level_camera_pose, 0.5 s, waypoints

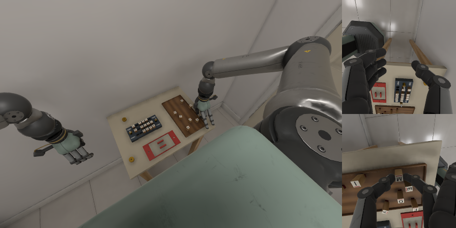R 179 656 440, 3 100 -4, 49 -5 -87, 13, tips 0 -16 145, 23 99 132, 0 15 147, -23 102 129. L -388 552 180, 0 100 0, -52 0 86, 52, tips 0 35 145, 23 -34 147, 0 -34 147, -23 -34 147. Base. Head -31 56. Camera 1501, 0 83 56, 100 0 0
R545664360503600496549495413013t500500500i500500500m500500500r500500500 L403638295500600500448500586052t500500500i500500500m500500500r500500500 B500500500 E500500

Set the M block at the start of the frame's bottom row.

R545661360503600496549495413000t500512495i500493506m500481491r500492507 L403638295500600500448500586051t500499500
